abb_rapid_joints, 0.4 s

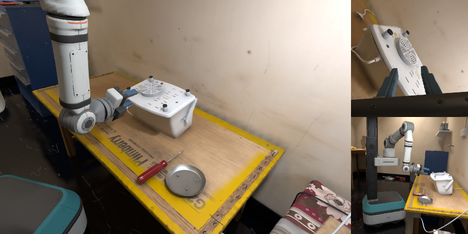R joints 79 64 122 116 85 -69, 348 -418 196, 96 -24 -14, 1 -47 88, 42. Torso joints 368. Base. Camera -262 -711 528, 83 18 -52, 23 -97 4
MoveAbsJ [78.5,64.2,122.3,116.2,85.0,-69.1], vmax, fine, tool0;
g_MoveTo 42.0;
Set_torso [368.2];
Set_base [0.0,0.0,0.0];

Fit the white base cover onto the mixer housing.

MoveAbsJ [73.0,49.6,121.0,105.2,59.3,-18.4], vmax, fine, tool0;
g_MoveTo 100.0;
Set_base [0.2,0.0,0.0];
